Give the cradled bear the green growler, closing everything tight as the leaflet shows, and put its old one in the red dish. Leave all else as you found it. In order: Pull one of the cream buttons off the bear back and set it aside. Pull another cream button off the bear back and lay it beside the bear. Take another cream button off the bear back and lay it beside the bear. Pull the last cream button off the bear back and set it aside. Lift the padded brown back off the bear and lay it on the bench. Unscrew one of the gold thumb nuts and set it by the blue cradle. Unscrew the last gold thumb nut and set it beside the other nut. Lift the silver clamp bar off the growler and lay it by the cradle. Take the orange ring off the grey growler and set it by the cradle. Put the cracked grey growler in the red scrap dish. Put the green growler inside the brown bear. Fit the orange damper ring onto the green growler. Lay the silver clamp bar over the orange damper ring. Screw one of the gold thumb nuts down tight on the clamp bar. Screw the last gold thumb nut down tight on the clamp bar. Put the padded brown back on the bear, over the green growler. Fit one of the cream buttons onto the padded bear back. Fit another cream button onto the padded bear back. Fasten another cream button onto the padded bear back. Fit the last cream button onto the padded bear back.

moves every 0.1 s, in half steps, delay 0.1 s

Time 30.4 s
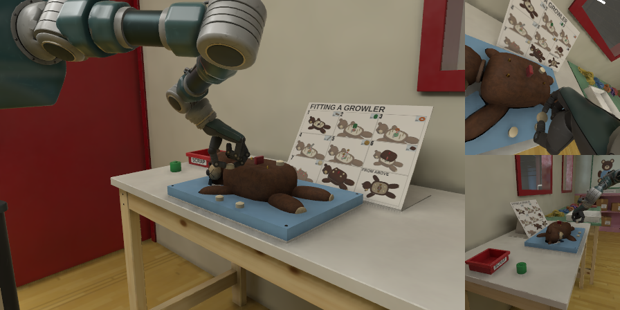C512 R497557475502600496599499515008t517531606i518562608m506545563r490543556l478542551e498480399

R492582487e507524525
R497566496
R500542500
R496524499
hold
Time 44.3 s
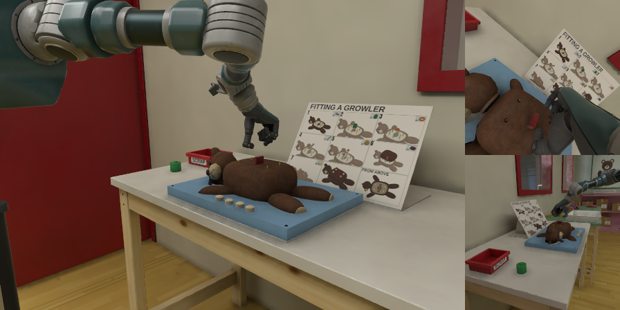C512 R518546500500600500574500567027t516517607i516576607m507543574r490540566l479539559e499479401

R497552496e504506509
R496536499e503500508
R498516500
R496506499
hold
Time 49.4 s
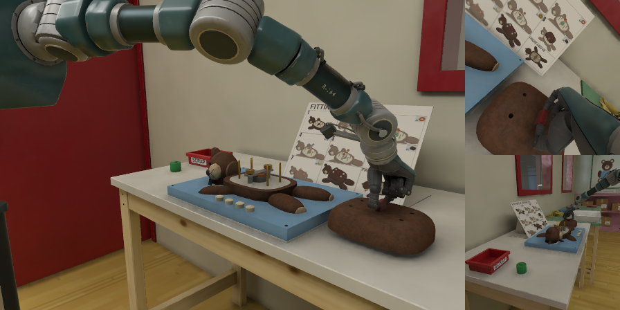C512 R580569436499600498574502567016t517525606i517568608m507545563r490543556l478541551e496477394

R496510501
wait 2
Ri501495498
R496496501t500501500i500498500
Rt500499500i500501500
Rt500498500
R496494501t500498500i500502500
R496492501t500497500i500503500
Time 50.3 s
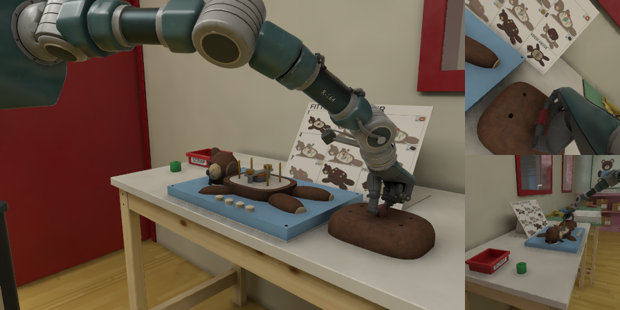C512 R580572436499600497574502567018t517523606i517569608m507545563r490543556l478541551e497479396

R496478501502500500500t499495500i499507500m500500502r500499501l500499501
R496464501506500499500t499494500m500499506r500499502l501498503
R494440499t499497500i499504499r500499505l501498505
R494424499m500500506r500499504
R496420501m500500506r500499507
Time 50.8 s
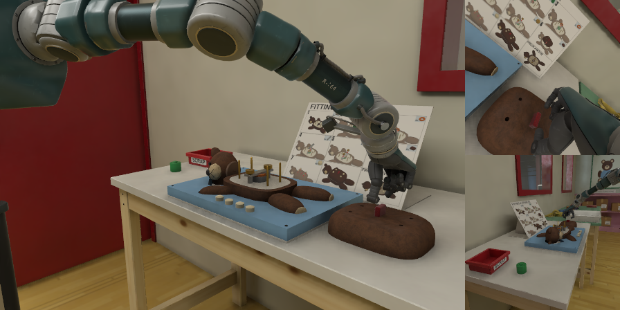C512 R580563436500600500574500567027t516517607i516576608m507544568r490542559l479539555e495476392

R496434501l500500502
R496462501500500500500r500499504
R496486501l500500502
Rr500500501
Rl500500502
hold
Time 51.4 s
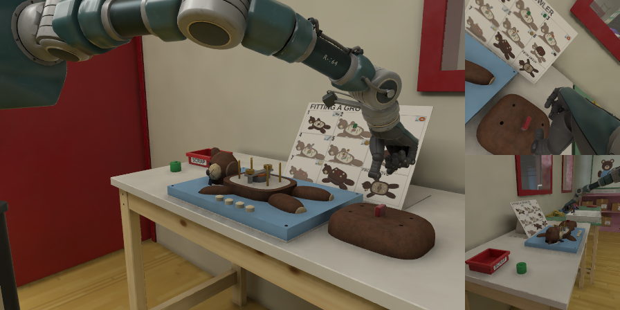C512 R580552436500600500574500567027t516518607i516576608m507544574r490540566l478539558e493473387

hold
R494496501
R494496503
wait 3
Rt500499501i500501502m500500501
Rt502495508i500507510m499501512
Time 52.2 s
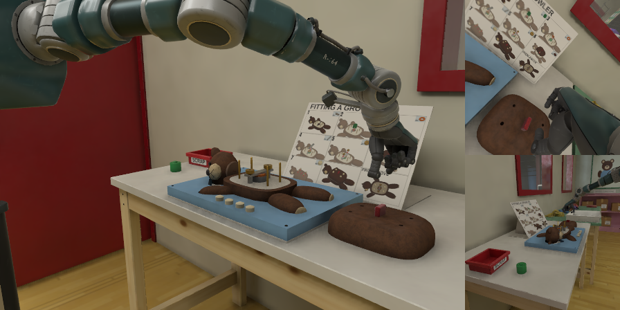C512 R580552436500600500574500567027t516518607i516576608m507544574r490540566l478539559e492473387

Rt502486516i502518517m498514535
Rt500477515i506524513m499537546
Rt500477508i505517506m501557536
Ri505507501m502548515
Rt498493499i503504499m501528502
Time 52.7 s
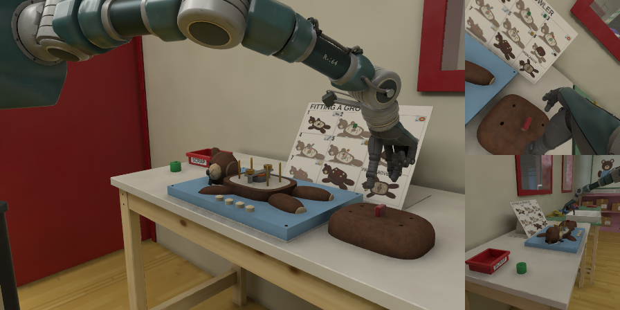C512 R580552436500600500574500567089t517492624i521603625m506589626r490540566l478539559e492473387

Ri502502499
hold
hold
R491476504500504498500t500505501i501497500m500494500
R482460511500512498500t500511501i501492500m500488500
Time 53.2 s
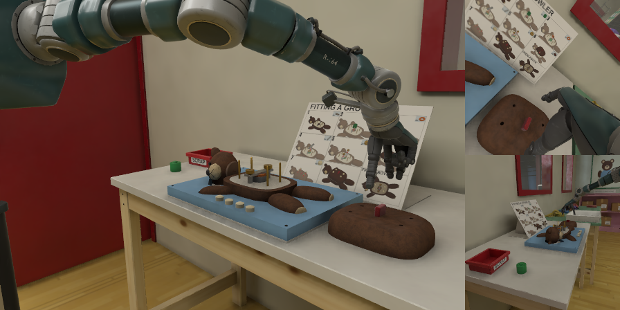C512 R580551436500600500574500567096t515488623i523601626m506606625r490540566l478539559e492473387

R466464524500524500500t500515501i500492499m500488500e485492472
R452482537498534500500t500513500m500488500
R447490544500540500500t500512500i500493499m500488500
R441494547500542500500t500513500i500489500m500488500
R440496549500546498500t500513500i500488500m500488500
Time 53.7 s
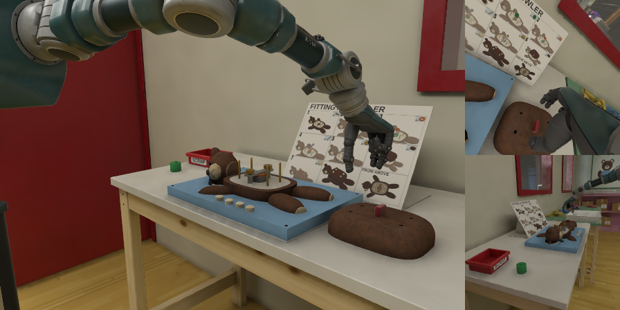C512 R570545444500600500589500545064t515508624i523588625m506586625r490540566l478539559e488470381

R438498552500548498500t500511500i500488500m500488500
R428498562500558498500t500499500i500499500m500499500
R413498572500568500500t500504500i500497500m500498500r500500498l501500499
R405496582500574498500t500501500i500497500m500497500r499500500l501500500
R403498582500578498500t500504500i500495500r500500501
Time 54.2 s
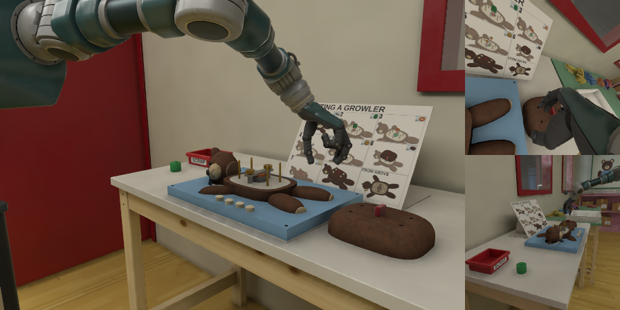C512 R551545460500600500600500495043t515518624i523577625m506576625r490540565l479539559e491471385

R403498582500578498500t500501500i500499500m500499500r500500501
R403500582498578500500t500506499i500497499m500498499r500500499l500500499e545542626
R401500583498576502500t499500500i500499500m501500500r499500500l500500501e536538634
R401500583498576502500t500503500i500498500m500498500r500500499l500500499e524538634
R406504576498572502500t500499500i500501500m500500501r501500500l500500501e513526630
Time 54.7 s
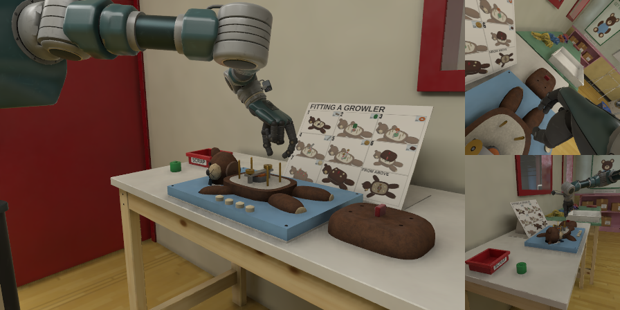C512 R526545482501600501574500433035t515522624i523573625m507572625r490540566l479539559e503481413

R415512568498566502500i500499500r501500500e506498615
R439522547500546500500t500499500r500500501e501490585
R466534524500526500500e498502545
R485532507
R494516501
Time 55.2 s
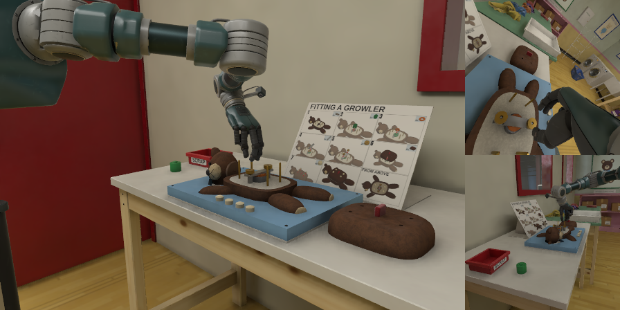C512 R510550495501600500540499408035t515522624i523572625m506572626r490540566l479539560e504484438

R496502501500500502500
hold
R496500501
R498512500
R498528500
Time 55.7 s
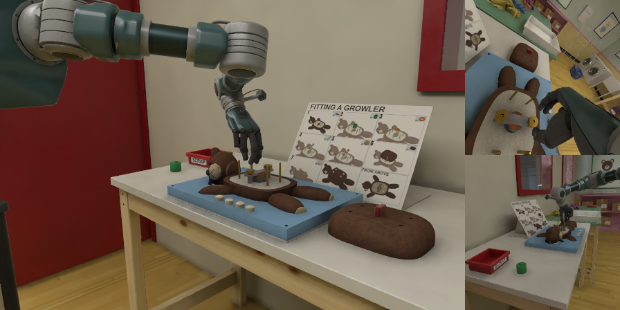C512 R510552495500600500539500408035t515522624i523572625m506572626r490540566l479539560e504484439

R498534500
R496530501
R496518499
R498506498500500500500
hold
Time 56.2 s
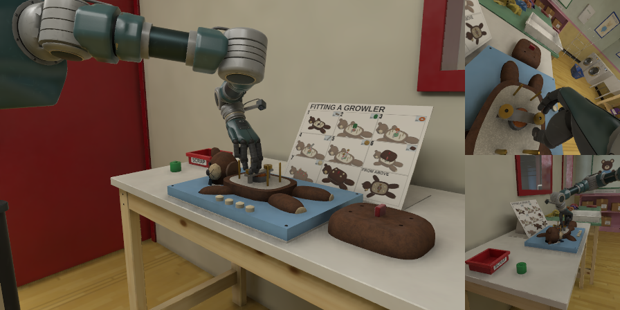C512 R510559495500600500539500408035t515522624i523572625m506572626r490540566l479539560e504487440

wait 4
R498500498
hold
hold
hold
R498498498t500503500i500497500m500495499
Rt500504500i500496500m500494499
Rt500504500i500496500m500494500
Rt500504500i500496500m500495500
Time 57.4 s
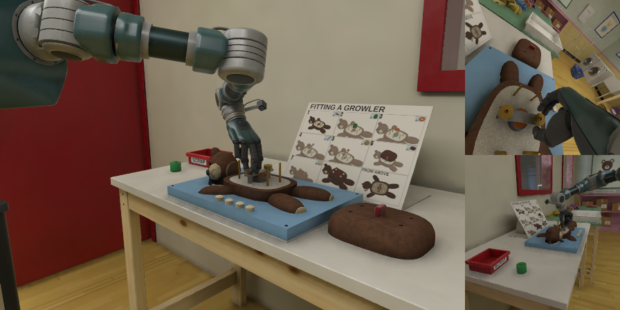C512 R510559495500600500539500408028t515525624i523568625m506567625r490540566l479539560e504487440

Rt500504500i500496500m500495500
Rt500504500i500495500m500499500
Rt500504500i500495500
Rt500499500i500495500m500501500
Rt500504499i500498499m500496499r500500499l500500499
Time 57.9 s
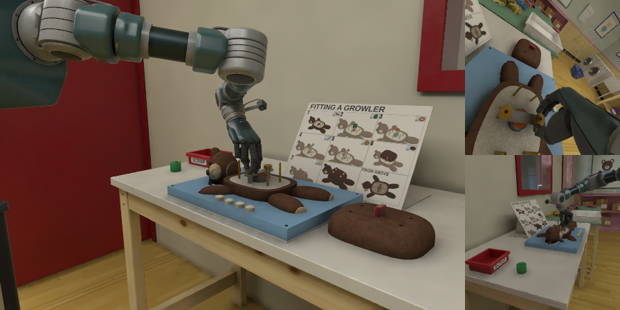C512 R510559495500600500539500408020t515529624i524563626m506565626r490540566l479539560e504487440

Rt501512497i499495498m500492497r500500497l500500497
Rt501514496i499494498m500492497l501500497
Ri499493498m500492497r500500497
R498498500500492500500t501513496r500500497l501501497
R498498500500466500500t501513496m499491497r500500497
R498498498500438500500i499493498r500500497l500500498
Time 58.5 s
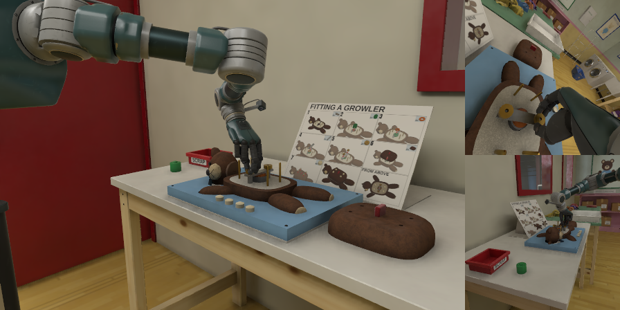C512 R510559495500600500544500410017t515531624i524562625m507564625r490540562l479540556e504487440

R498498498502408502500t500514496r500500497l500500498e506478452
R496500499500388502500l500500498
R496498499500380502500t500515496r500501498l500501498
R496500501500380502500t500517494i498493497m500491496l500501498
R496500501502380502500t500519494i498492497m500490496r500501498e487474393
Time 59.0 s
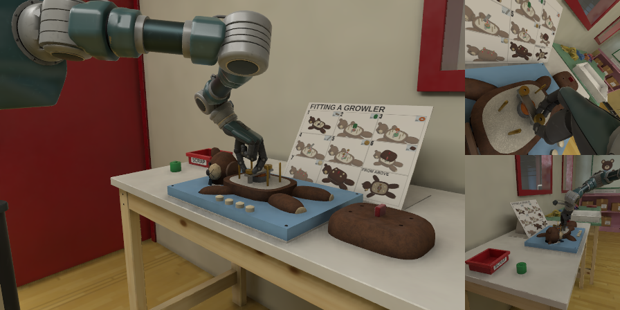C512 R510559495499600499598500480016t516531624i524561625m506563625r490541558l479540552e504483426

R496500499502380502500r499501499l500501499
R494500499502384502500t499519494r499501499
R496500499502390502500r499502499
R496500501502408502500
R496500499502426502500
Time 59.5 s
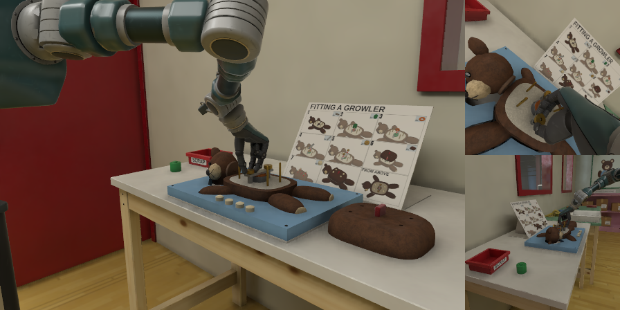C512 R510559495500600499567501574016t516531624i523561625m506563625r490542556l478542551e499477401

R496500501500436502500
R496502501500438502500
R496502501502440502500
R498500500502444502500
R498500500500446502500
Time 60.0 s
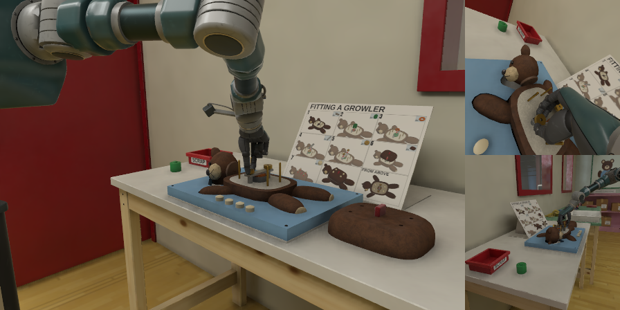C512 R510559495500600500516500599016t515530624i523560624m506563625r490543556l478542551e497476396

R496502501500444502500
R496502501500438502500
R496500501500432502500
R496500503500426502500i499494498e518504544
R496500503500416502500
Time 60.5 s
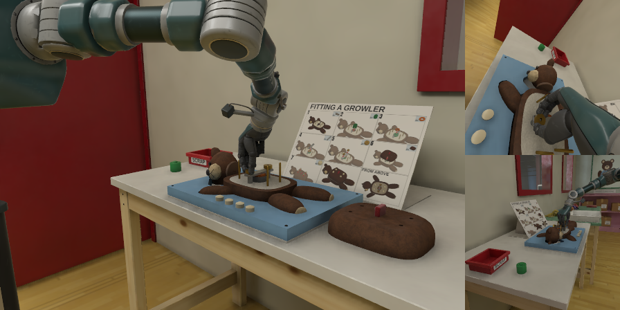C512 R511559494500600500463500593016t516530624i523560624m506563625r490543556l478542551e499477400

R498500502500398502500
R498500502500384502500
R498500502498378502500t498519493m500492497e518514611
R498500502498376502500
R498498502498376502500e506510613
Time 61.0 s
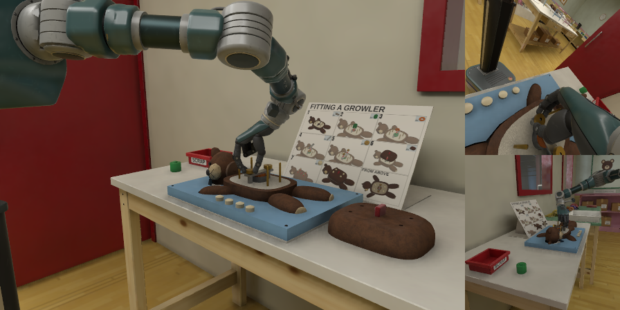C512 R511559494501600501403500522016t517531624i523561625m506563625r490543556l478542551e504480421

R496498503498376502500
R496498503498378500500t496518494i499492498m500491496e495498586
R496498503498400500500
R496498503498444500500
R494498501
